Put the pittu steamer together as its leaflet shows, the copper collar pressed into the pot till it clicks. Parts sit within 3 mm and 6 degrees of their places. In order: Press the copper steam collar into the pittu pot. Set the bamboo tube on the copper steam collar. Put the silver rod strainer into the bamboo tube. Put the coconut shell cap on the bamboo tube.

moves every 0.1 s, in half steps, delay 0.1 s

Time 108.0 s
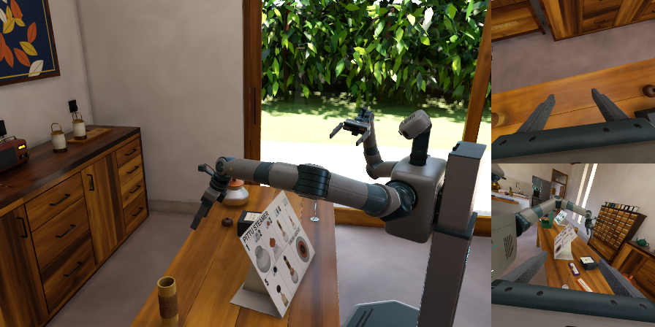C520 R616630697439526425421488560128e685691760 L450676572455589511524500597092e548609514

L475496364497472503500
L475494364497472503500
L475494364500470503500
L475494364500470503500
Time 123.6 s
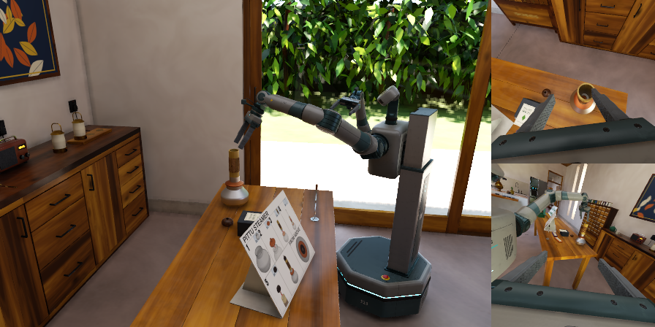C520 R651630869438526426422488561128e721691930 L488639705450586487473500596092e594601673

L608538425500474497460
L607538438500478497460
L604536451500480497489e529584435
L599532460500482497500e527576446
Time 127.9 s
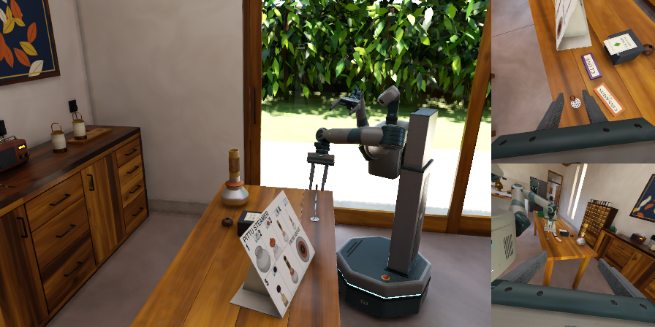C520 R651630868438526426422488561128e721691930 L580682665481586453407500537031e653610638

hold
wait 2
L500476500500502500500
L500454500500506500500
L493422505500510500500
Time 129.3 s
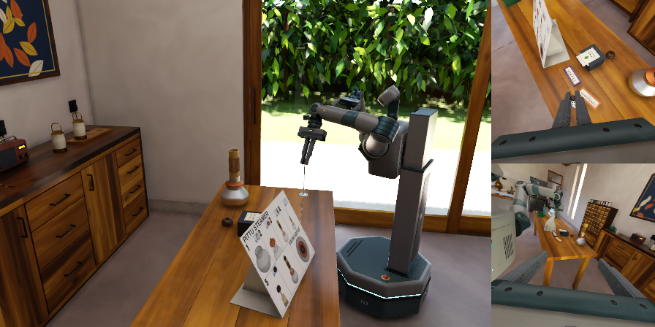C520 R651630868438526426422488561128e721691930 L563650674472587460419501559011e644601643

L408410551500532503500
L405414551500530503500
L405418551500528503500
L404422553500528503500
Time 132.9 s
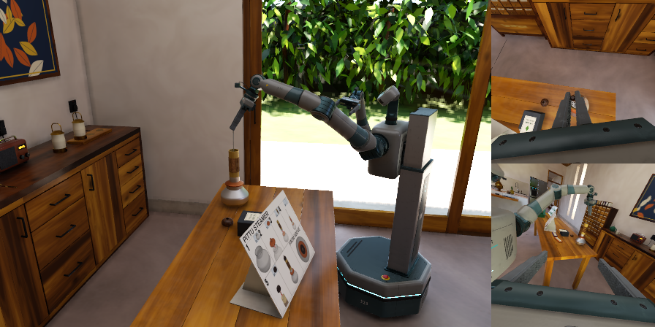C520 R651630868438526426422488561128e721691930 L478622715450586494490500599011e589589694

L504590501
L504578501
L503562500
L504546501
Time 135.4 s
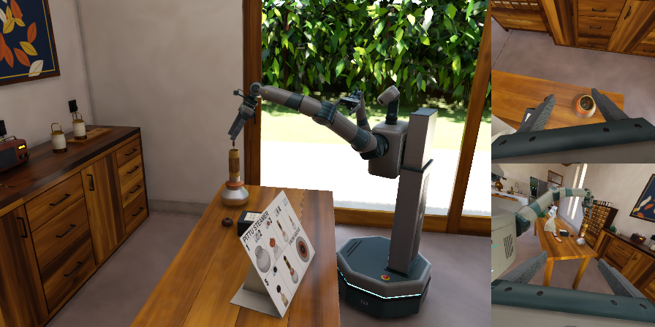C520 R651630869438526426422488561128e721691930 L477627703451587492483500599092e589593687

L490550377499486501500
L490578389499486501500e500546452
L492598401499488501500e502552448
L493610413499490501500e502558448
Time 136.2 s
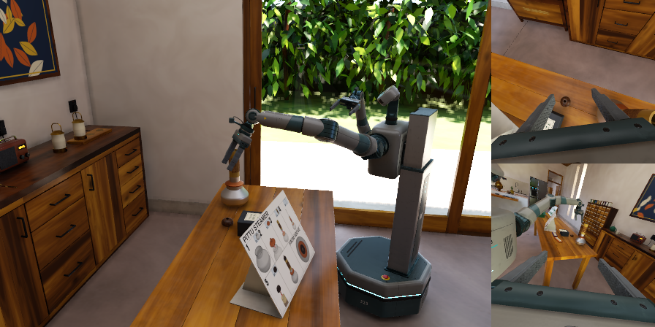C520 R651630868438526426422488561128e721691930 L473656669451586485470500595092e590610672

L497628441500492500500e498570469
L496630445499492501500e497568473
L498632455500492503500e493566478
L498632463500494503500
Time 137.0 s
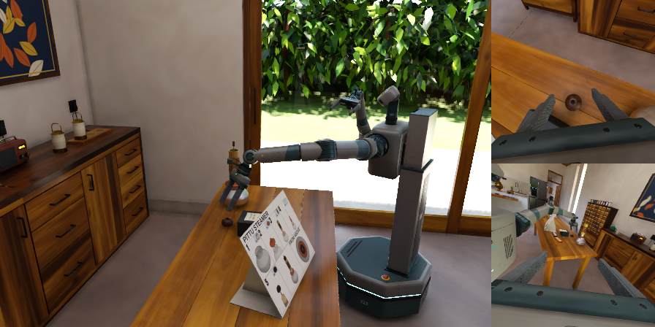C520 R651630868438526426422488561128e721691930 L471701655453586481463500593092e588631663

L506538500
hold
hold
L503498500
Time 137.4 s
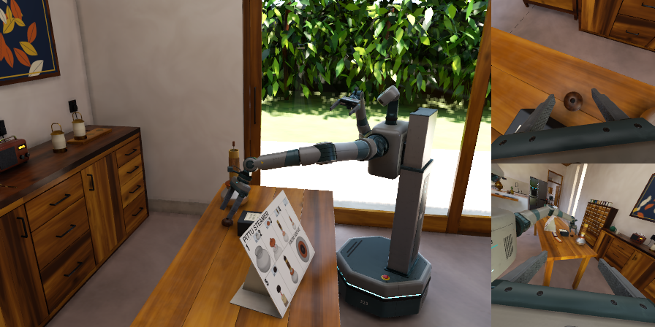C520 R651630868438526426422488561128e721691930 L471708655453586480462500592092e587635663

hold
hold
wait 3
L506494503
hold
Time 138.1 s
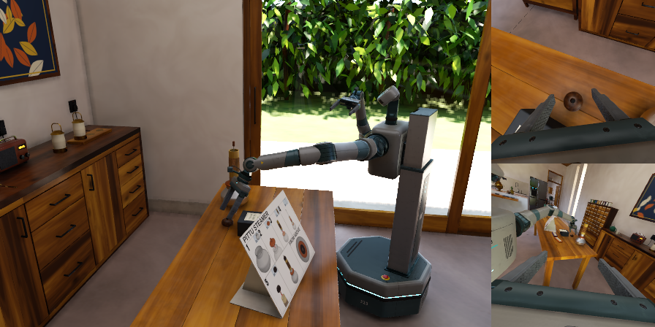C520 R651630868438526426422488561128e721691930 L471708654453586480462500592092e587635663

hold
hold
hold
L506514497
L507532495
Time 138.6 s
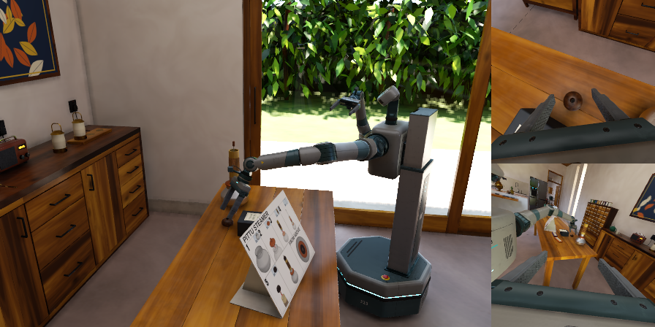C520 R651630868438526426422488561128e721691930 L471708655453586481462500592092e587635663

L507548493
L505548494
L506540497
L506528500
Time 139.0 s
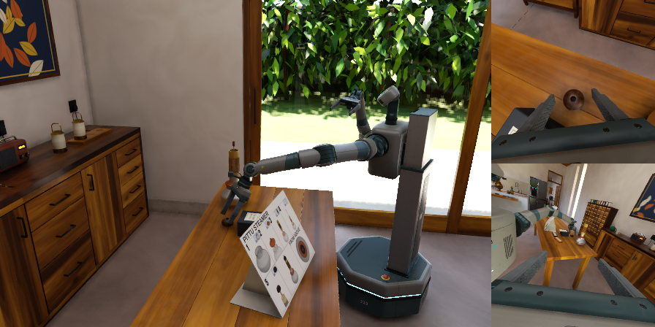C520 R651630868438526426422488561128e721691930 L472715654453586480462500592092e587638663

L504516501
hold
hold
hold
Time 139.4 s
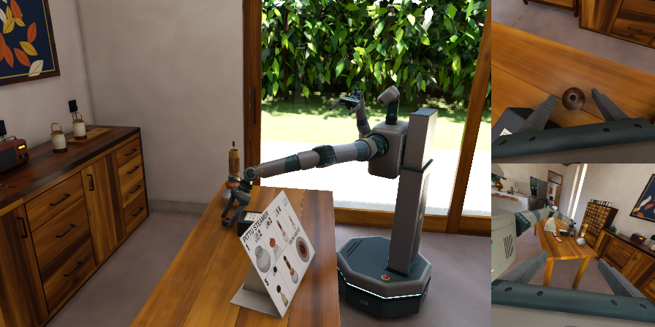C520 R651630868438526426422488561128e721691930 L472719654453586480462500593092e586639663

L503498500500498503460
L503498500500498503460
L503498500501498501460
L503496500500500500460
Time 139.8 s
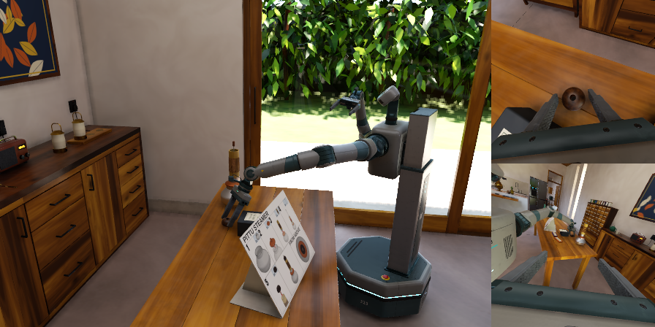C520 R651630868438526426422488561128e721691930 L472720654453586480462500592059e586639663

L503494500500500500490
L504494501500500500490
L504494501500500500490
hold
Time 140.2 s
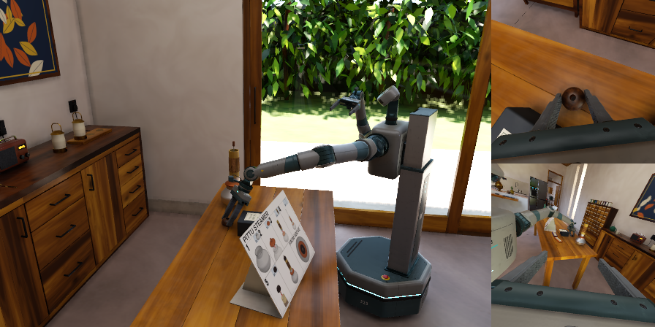C520 R651630868438526426422488561128e721691930 L472720654453586480461500592057e586639663

L503496500
hold
hold
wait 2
L504474501500502503500
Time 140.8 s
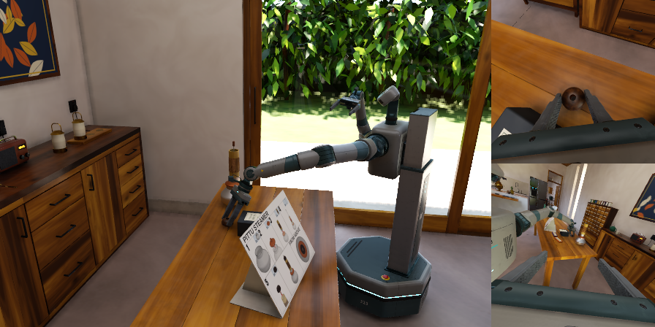C520 R651630868438526426422488561128e721691930 L472720654453586480461500592057e586639663

L504450501
L504416504500504500500
L505390507500506500500
L506372514500508500500
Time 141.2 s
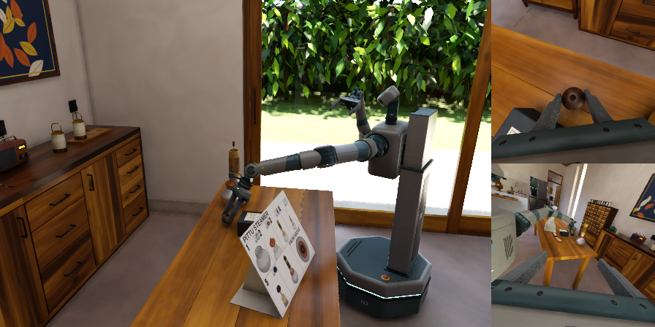C520 R651630868438526426422488561128e721691930 L472713654452586481463500593057e588638661

L508364521500508500500
L511364532500510500500
L513364542500512500500e509434511
L517368550499512499500e511432515
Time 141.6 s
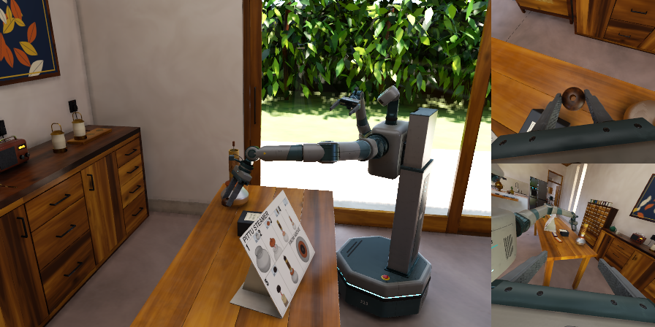C520 R651630868438526426422488561128e721691930 L473692657451586483467500594057e591631660

L520368556499512499500e507430519
L519372560500512500500e507432522
L519372563500512500500
L519372563501512499500
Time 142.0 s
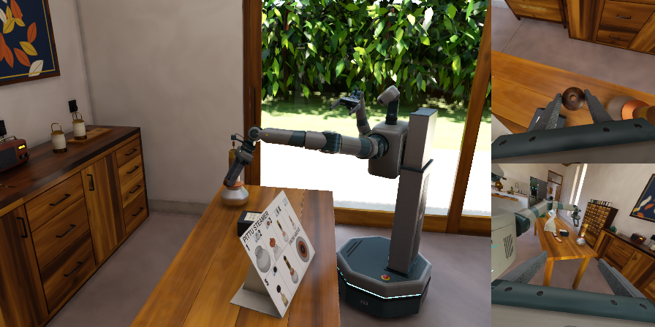C520 R651630868438526426422488561128e721691930 L475670666450586486474500597057e593620662

L519372563501512499500
L519372563501514499500
L519374560500514500500
L518380557500512500500
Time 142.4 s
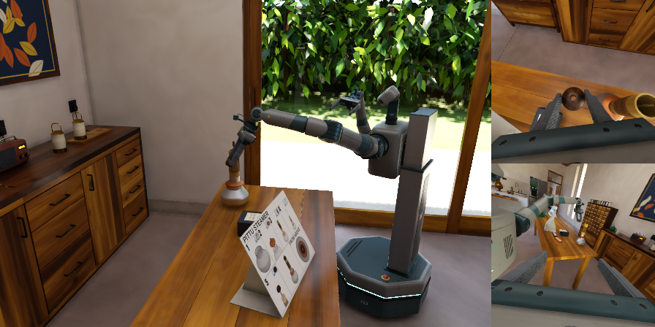C520 R651630868438526426422488561128e721691930 L478649676450586490481500598057e593609668

L517390553500510500500
L514410545500508500500
L510432533501506501500
L508460518
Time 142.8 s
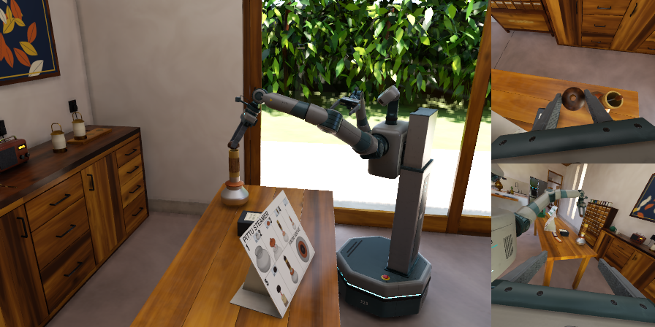C520 R651630868438526426422488561128e721691930 L480630686450586494488500599057e594599675

hold
hold
hold
hold
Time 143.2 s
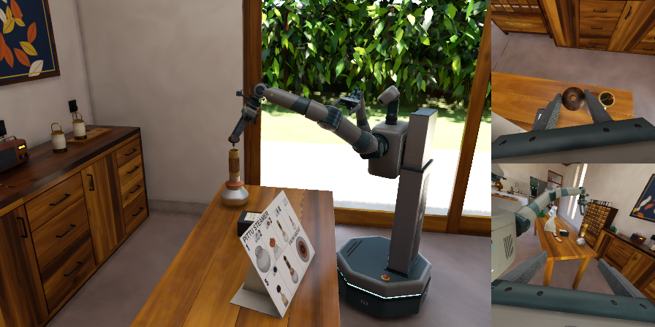C520 R651630868438526426422488561128e721691930 L481625688449586495489499599057e594597677

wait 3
L503498500
hold
hold
L502498521
L501498544
L498500577
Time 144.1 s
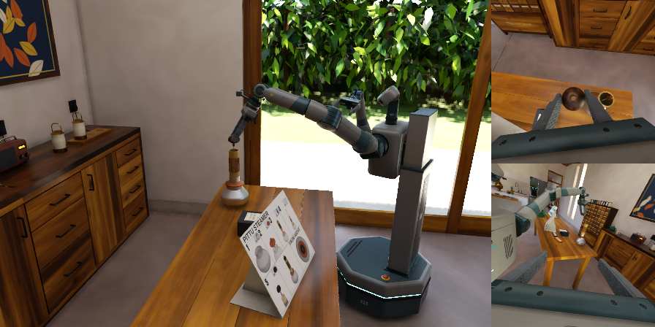C520 R651630868438526426422488561128e721691930 L480626689449586495489499599057e594597677

L498500598
L498500609
L498502603500502500500
L499506585
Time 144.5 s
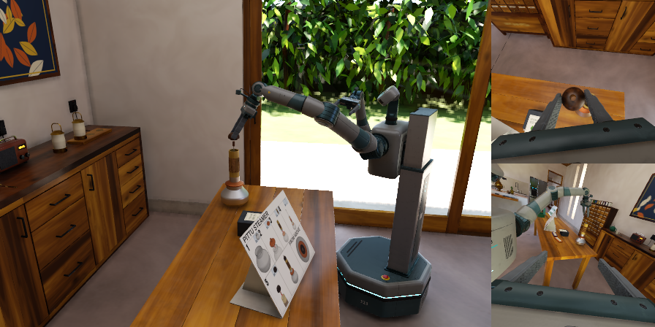C520 R651630868438526426422488561128e721691930 L479626705449586494489500599057e592594683

L500514559
L502520534e495496514
L502528515
L503530506
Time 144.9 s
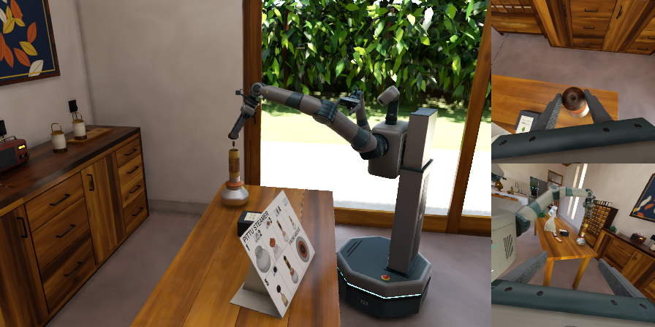C520 R651630868438526426422488561128e721691930 L479629715449586495489500599057e590592688

L504534501
L503546500
L503556500
L503558500
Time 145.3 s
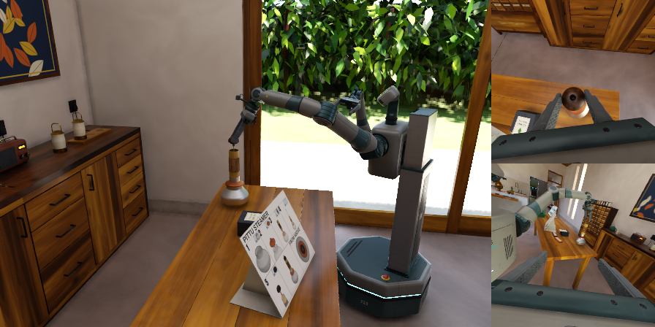C520 R651630868438526426422488561128e721691930 L479636715449586495490500599057e590594686

L503550500
L504538498
L504528501
L504516501
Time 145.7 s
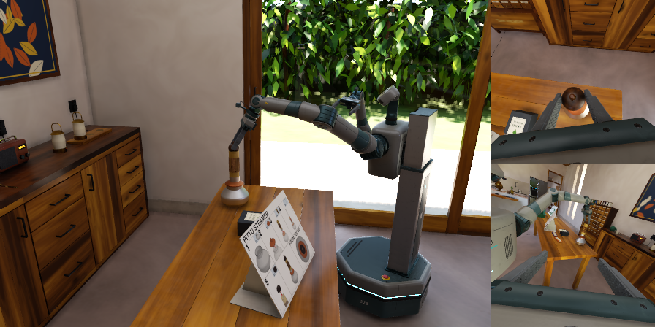C520 R651630868438526426422488561128e721691930 L479645715449586495490500599057e590597682

hold
L503500500
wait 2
L503498500500500500540
L503498500500500500540
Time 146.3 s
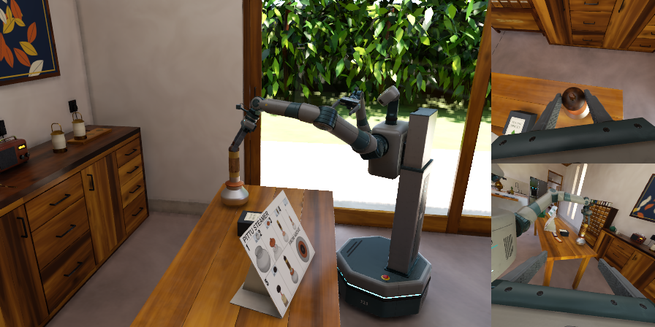C520 R651630868438526426422488561128e721691930 L479646715449586495490500599057e590598682

L503498500500500500532
hold
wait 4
L511478499
L523458502
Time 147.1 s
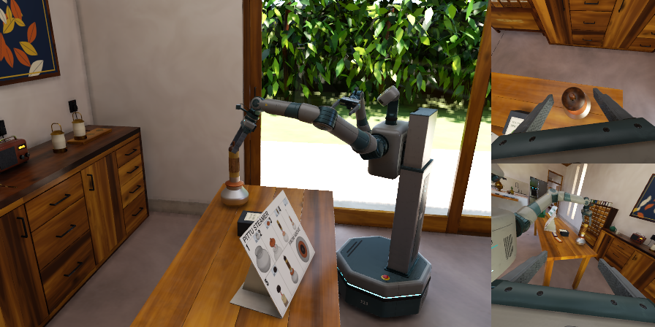C520 R651630868438526426422488561128e721691930 L479647715449586495490500599100e590598682

L541432505
L557418509
L570414506
L574422508
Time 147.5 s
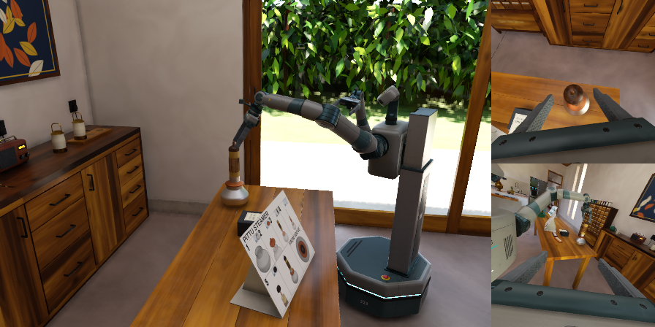C520 R651630868438526426422488561128e721691930 L484638716449586495490500599100e593595680

L565438505
L550456505e528474496
L530474503e514482502
hold
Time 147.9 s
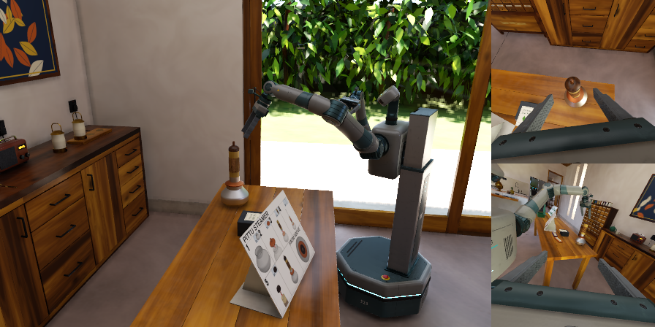C520 R651630868438526426422488561128e721691930 L495627717449586495490500599100e600590677

hold
hold
hold
hold
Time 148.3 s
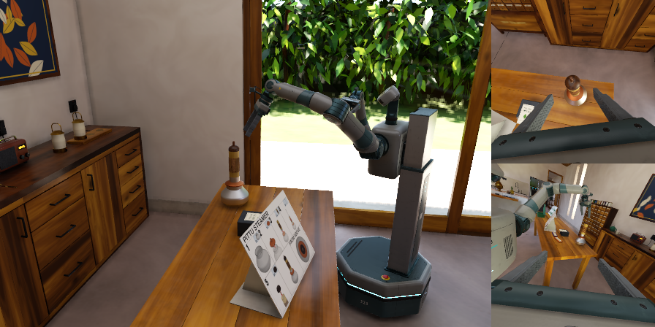C520 R651630868438526426422488561128e721691930 L496625717449586495490500599100e601589677

hold
hold
hold
hold
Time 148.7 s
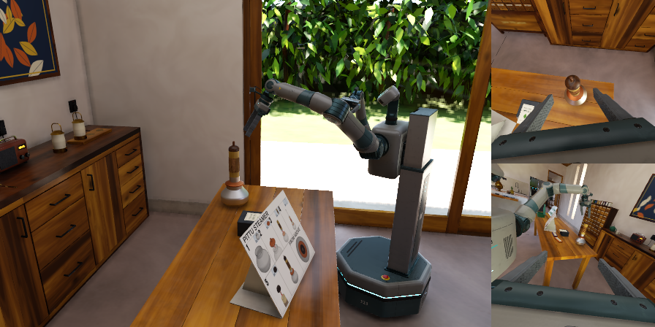C520 R651630868438526426422488561128e721691930 L496625717449586495490500599100e601589677

hold
hold
hold
hold
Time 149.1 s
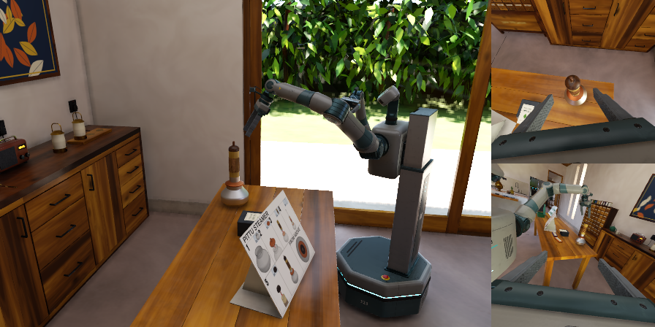C520 R651630868438526426422488561128e721691930 L496625717449586495490500599100e601589677

done
